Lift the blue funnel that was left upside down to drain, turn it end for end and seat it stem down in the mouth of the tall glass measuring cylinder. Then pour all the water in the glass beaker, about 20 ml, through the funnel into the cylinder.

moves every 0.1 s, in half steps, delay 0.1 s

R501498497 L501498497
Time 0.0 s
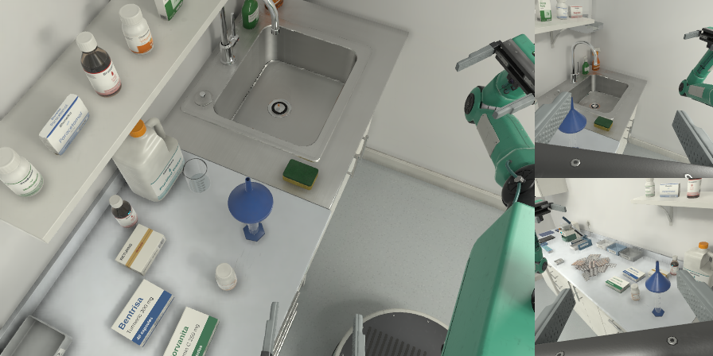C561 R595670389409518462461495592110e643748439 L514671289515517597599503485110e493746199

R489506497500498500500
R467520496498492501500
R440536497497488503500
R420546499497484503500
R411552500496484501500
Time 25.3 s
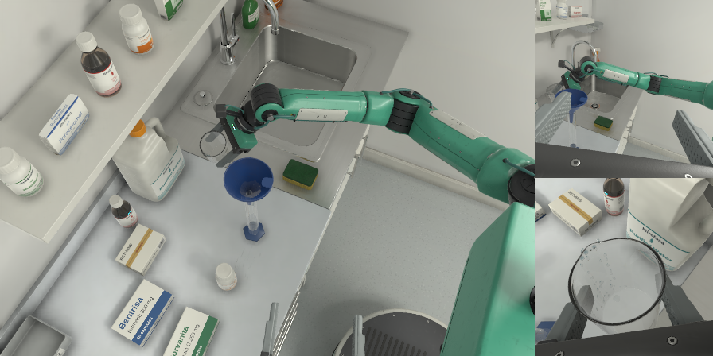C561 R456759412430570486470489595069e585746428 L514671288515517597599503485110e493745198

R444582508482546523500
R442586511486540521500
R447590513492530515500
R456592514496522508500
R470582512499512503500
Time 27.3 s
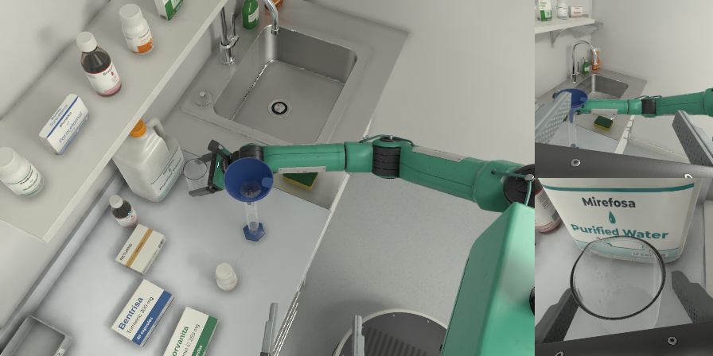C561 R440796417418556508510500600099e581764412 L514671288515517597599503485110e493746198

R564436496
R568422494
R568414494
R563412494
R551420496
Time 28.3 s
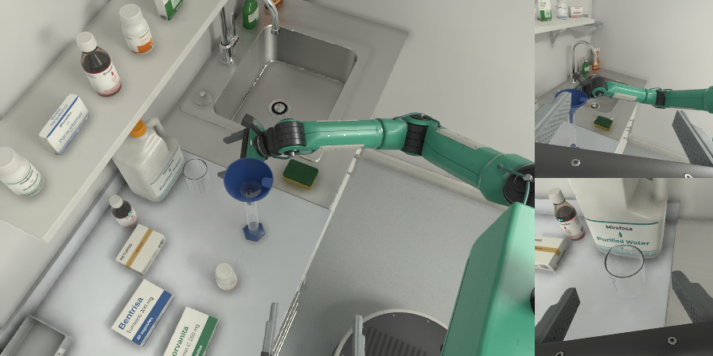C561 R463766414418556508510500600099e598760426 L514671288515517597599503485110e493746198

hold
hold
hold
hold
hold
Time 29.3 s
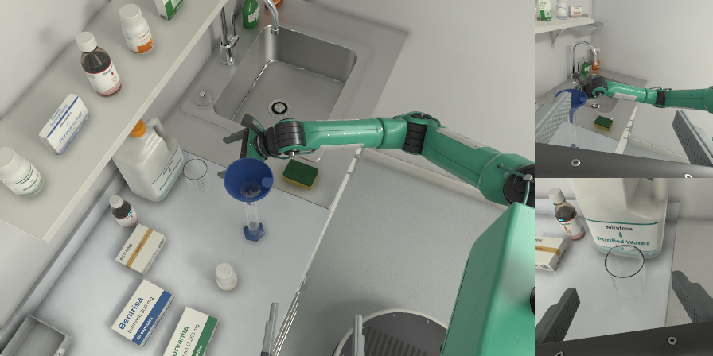C561 R463766414418556508509500600099e598760426 L514671288515517597599503485110e493746198

hold
hold
hold
hold
hold
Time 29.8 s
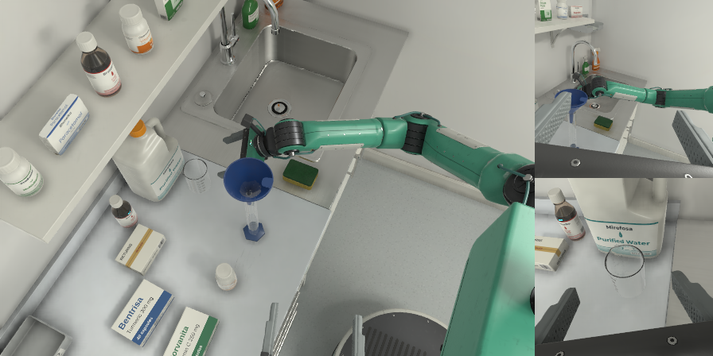C561 R463766414418556508509500600099e598760426 L514671288515517597599503485110e493746198

done
